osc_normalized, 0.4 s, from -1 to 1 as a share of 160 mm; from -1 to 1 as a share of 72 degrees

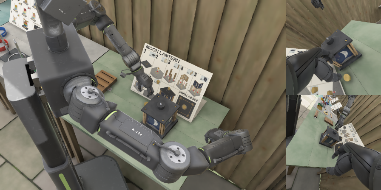R 504 -362 1054, 0 0 -100, -3 100 0, 18, tips 12 17 105, 13 61 105, 5 36 62, -8 33 55, -18 33 50. L 417 94 948, -1 0 -100, -50 86 0, 40, tips 13 -13 105, 20 -66 105, 5 -66 105, -9 -33 56, -18 -33 50. Base. Camera 18 -743 2020, 27 59 -76, 91 -41 1

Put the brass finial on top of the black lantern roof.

[0.000, 0.000, 0.000, 0.000, 0.000, 0.000, 0.54, 0.000, 0.000, 0.000, 0.000, 0.000, 0.000, 0.000, 0.000, 0.000, 0.000, 0.000, 0.000, 0.000, 0.000, 0.000, 0.078, 0.045, -0.445, -0.002, 0.000, 0.054, 0.00, 0.000, 0.000, 0.000, 0.000, 0.000, 0.000, 0.000, 0.000, 0.000, 0.000, 0.000, 0.000, 0.000, 0.000, 0.000, 0.000, 0.000, 0.000]
